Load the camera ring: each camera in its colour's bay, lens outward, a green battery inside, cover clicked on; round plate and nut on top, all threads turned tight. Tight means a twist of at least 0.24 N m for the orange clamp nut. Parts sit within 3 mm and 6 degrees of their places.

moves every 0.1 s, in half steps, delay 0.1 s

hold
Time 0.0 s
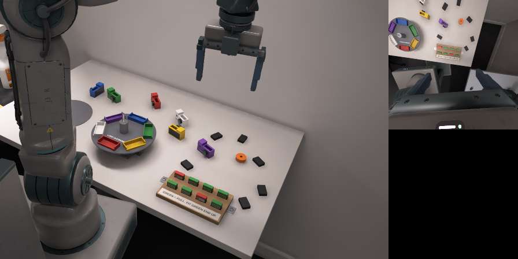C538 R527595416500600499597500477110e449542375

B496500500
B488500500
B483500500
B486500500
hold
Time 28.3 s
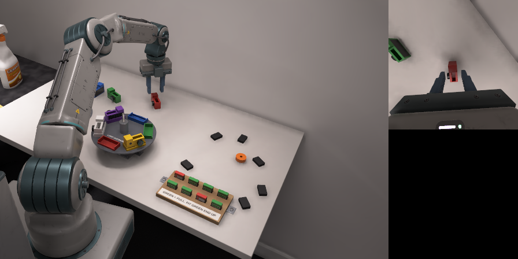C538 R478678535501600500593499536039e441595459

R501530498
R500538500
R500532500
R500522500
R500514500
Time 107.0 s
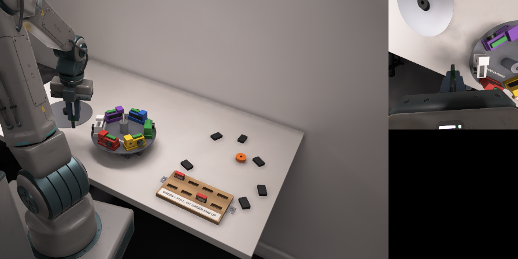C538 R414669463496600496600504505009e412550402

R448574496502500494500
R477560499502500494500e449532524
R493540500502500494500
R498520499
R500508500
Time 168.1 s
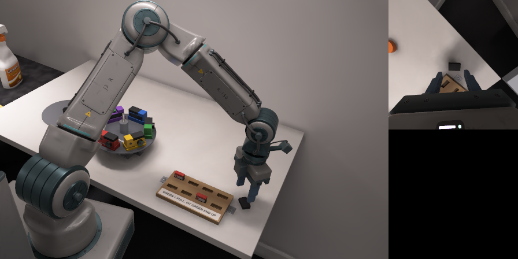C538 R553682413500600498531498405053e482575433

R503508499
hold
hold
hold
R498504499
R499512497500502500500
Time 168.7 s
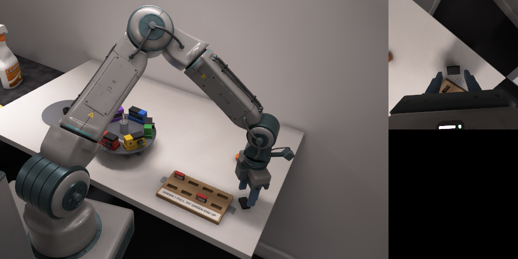C538 R553684413500600498526498403053e483576434

R499520497
R500524500
R499524502
R500524500e509514508
R500518500e506512506
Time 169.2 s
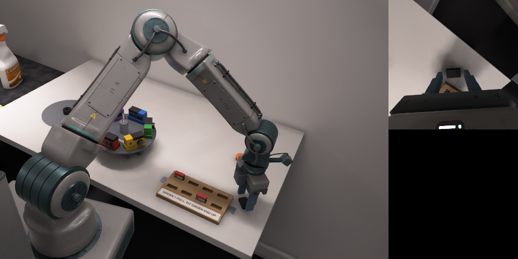C538 R553689413500600498525498403053e485579435

R500512500e504508505
hold
hold
hold
R500500500500500500474
hold
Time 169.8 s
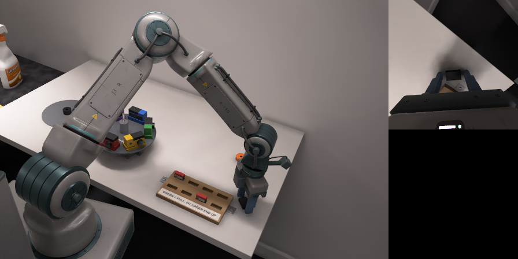C538 R553691413500600498525498403052e486580435

hold
hold
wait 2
R500482500
R501466506
R507462526
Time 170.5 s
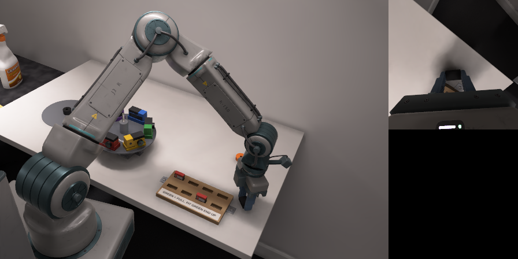C538 R554688413500600498525498403036e484578435

R512474552
R517488570
R518500573e494528527
R515512555e501530524
R509518534501500503500
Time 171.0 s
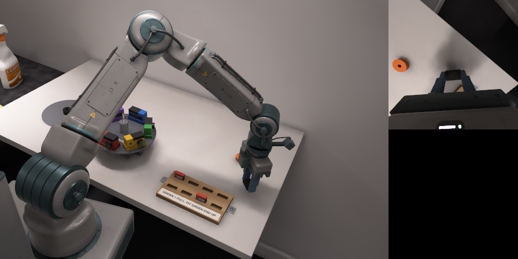C538 R557685428500600498525498403036e482582440

R504514512
R501508503
hold
hold
hold
R500506500
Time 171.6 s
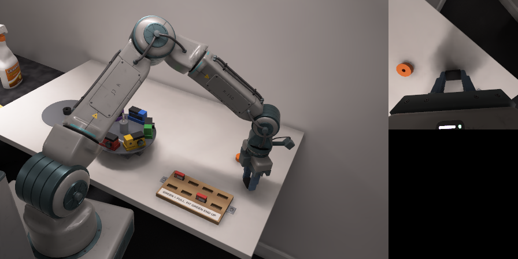C538 R558687430499600498525499403036e483584440

R502514501
R502518501
R500514500
R500508500
R500506500
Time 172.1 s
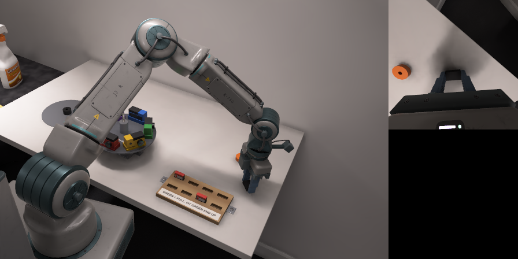C538 R558691430499600498525499403036e484586441

hold
R499502502500502500514
hold
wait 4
R500498500
hold
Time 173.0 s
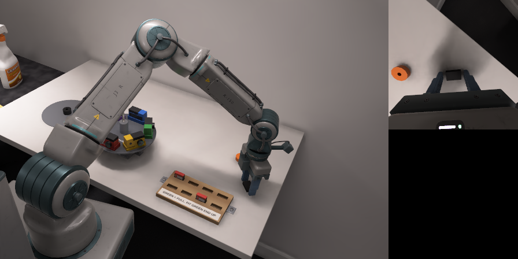C538 R558691430499600498524499403050e484586441

R500498500
R500498500
R500496500
hold
hold
R500498500
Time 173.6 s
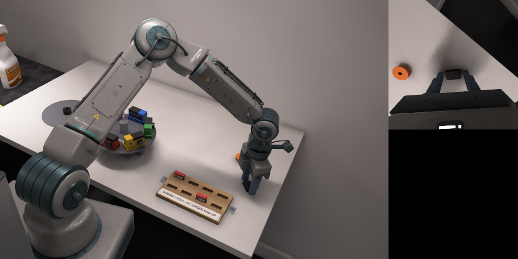C538 R558690430499600498524499403050e484586441

hold
hold
R500498500
hold
R500496500
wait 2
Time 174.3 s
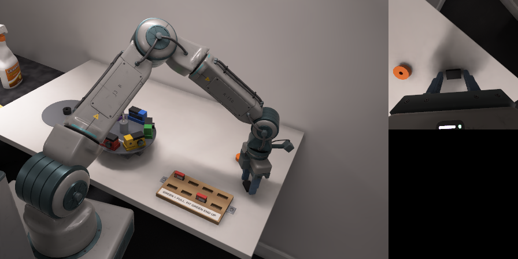C538 R558690430499600498524499403050e484585441

R498498499
hold
R501496498
hold
hold
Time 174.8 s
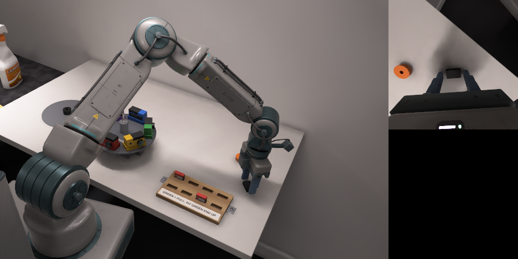C538 R558689430499600498524499403050e484585440

R500498500
hold
R500498500
R500498500
hold
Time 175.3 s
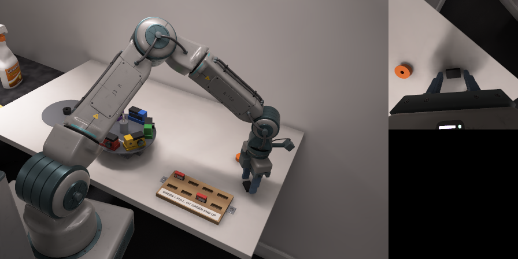C538 R558689430499600498524499403050e484585440

R500496500
hold
hold
R498498499
hold
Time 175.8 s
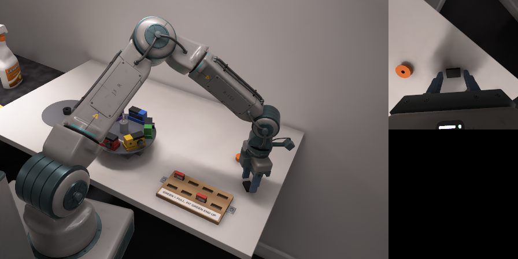C538 R558688430499600498524499403050e484584440

R500498500
R500498500
R500498500
hold
R500498500
hold
R500496500
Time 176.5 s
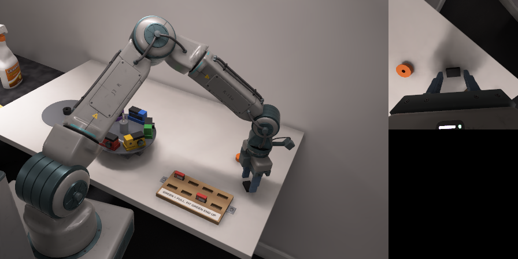C538 R558687430499600498524499403050e483584440

hold
hold
R500498500
hold
R500498500
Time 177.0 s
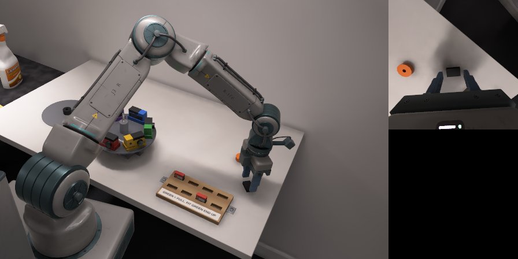C538 R558687430499600498524499403050e483584440

R500498500
hold
R500496500
hold
hold
R500498500
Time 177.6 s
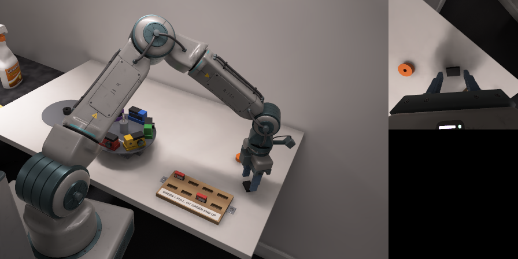C538 R558686430499600498524499403050e483583440

hold
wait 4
R500498500
hold
R500496500
hold
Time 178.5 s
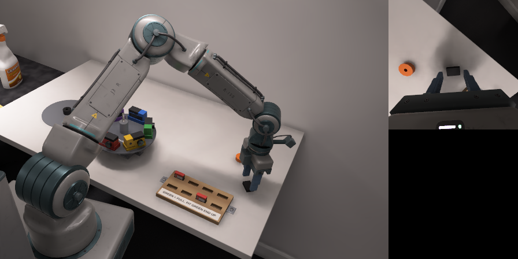C538 R558686430499600498524499403050e483583440

hold
R500498500
hold
R500496500
hold
hold
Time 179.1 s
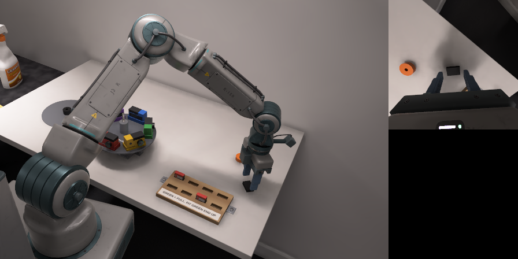C538 R558685430499600498524499403050e483583440

R498498499
hold
R500498500
R500498500
R500498500
R500498500
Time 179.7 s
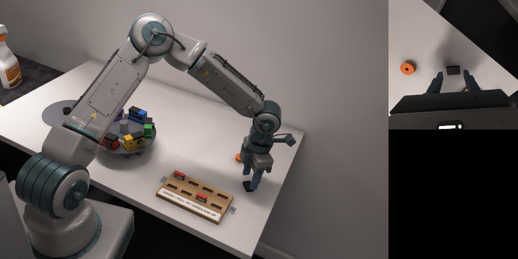C538 R558684430499600498524499403050e482582439

R500498500
R500498500500496500500
R500498500500476500500
R500500500501452498489e504490490
R500502500501432498500
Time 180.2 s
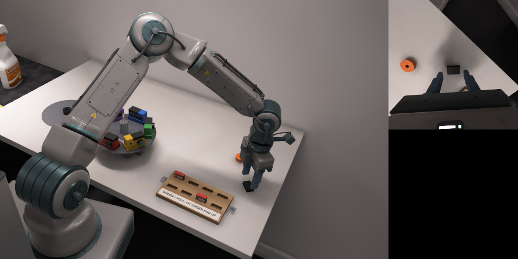C538 R558684430499600498540499408050e483581438

R500504500501422498500
R502502501500416500500
R501502498500416500500
R500500500501414498500e509482475
R500502500501414498500
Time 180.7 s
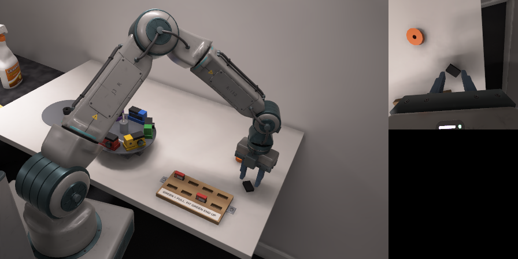C538 R558685430500600499590499457039e485576432

R500502500500416500500
R500502500500418500500
R500500500500428500500
R500500500500444500500
R500502500500468500500
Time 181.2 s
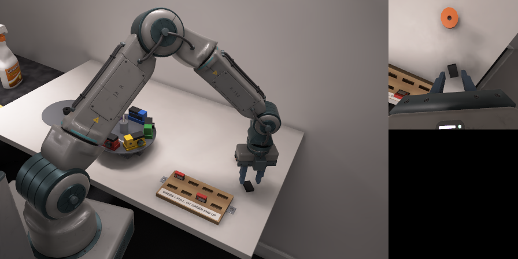C538 R558685430500600499598500521039e488573425

hold
hold
hold
R500516500e504510509
R500532500e510518514
R500532500
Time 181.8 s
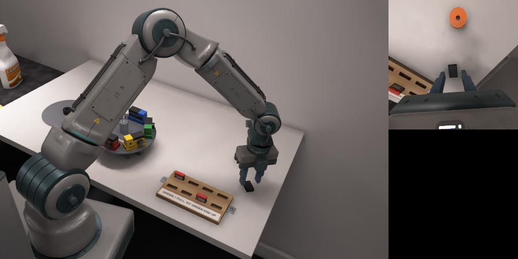C538 R558687430501600499597500526039e489574426

R500518500
R500506500
hold
hold
R500498500500500500475
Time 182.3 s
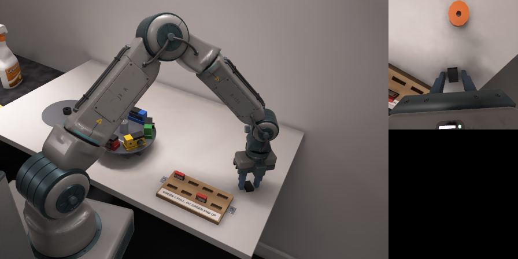C538 R558691430500600499597500525039e490575427

hold
R500500500
hold
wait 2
R496484502
R488468507500502500500
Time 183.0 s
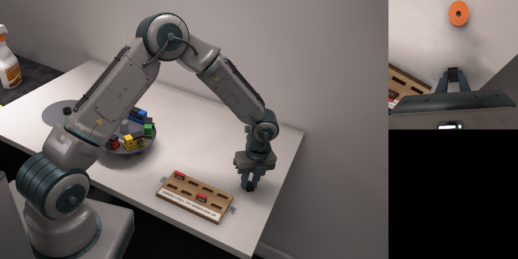C538 R558691430500600499597500525023e490575427

R467452522500512500500
R446450537500524500500
R422446555500532500500
R406448566499532502500e406464514
R397450572501532503500e403468511
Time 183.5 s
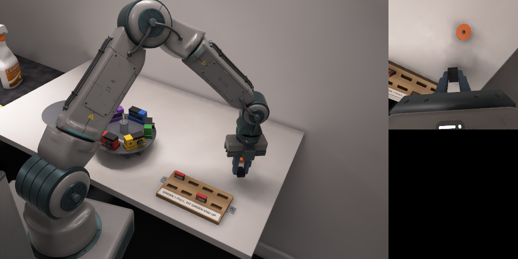C538 R546679439501600499600499509023e473566428

R394454573501532503500e403472507
R393458572500534500500
R390460568500532500500
R387462566500532500500
R386464560499532502500
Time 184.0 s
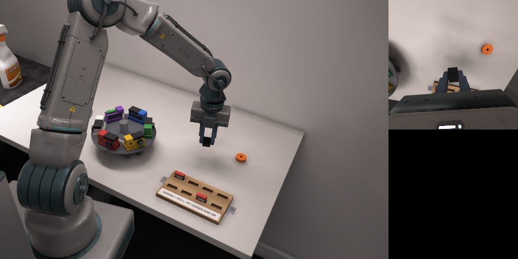C538 R519668457501600500598499481023e450559428

R382468555499534502500e416484482
R378470550501534503500e417486478
R375474544502534501500e420488473
R373476540500532500500e425490469
R371480534500532500500e429492467
